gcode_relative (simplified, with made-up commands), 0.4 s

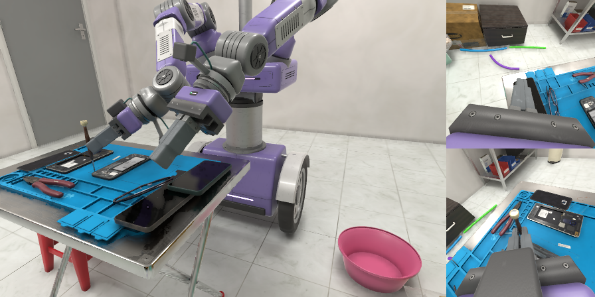R 663 -100 78, 50 -68 -53, -81 -59 0, 7. L 753 169 121, 70 -31 -64, -40 -92 0, 0. Camera 1045 421 272, -84 -42 -35, -44 90 -4

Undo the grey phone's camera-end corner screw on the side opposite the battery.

T1 G91 G1 X0.3 Y-0.1 Z-0.9 A0.0 B0.0 C0.0 S0.0
T2 G91 G1 X0.0 Y0.0 Z0.0 A0.0 B0.0 C0.0 S0.2
